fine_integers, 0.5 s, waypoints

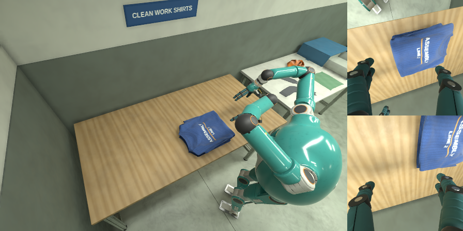R 390 -324 264, 34 10 -94, 47 84 26, 126, tips 0 -75 145, 12 74 147, -12 74 147. L 331 -93 274, 34 1 -94, 66 71 25, 126, tips 0 75 146, 12 -74 146, -12 -74 147. Base. Camera 386 739 1099, 31 -57 -76, -85 -52 4
38999,-32446,26424,7604,27205,2698,12610,0,-7519,14549,1152,7418,14653,-1151,7376,14654,33126,-9274,27361,10691,26065,2037,12610,0,7462,14574,1152,-7355,14647,-1152,-7424,14674,0,0,0

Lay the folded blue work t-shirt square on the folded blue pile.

35078,-34859,29032,7459,26795,1838,12610,0,-7489,14560,1152,7445,14614,-1152,7414,14639,33645,-7014,30349,11507,25263,974,12610,0,7471,14592,1151,-7351,14720,-1152,-7357,14688,11,0,-1
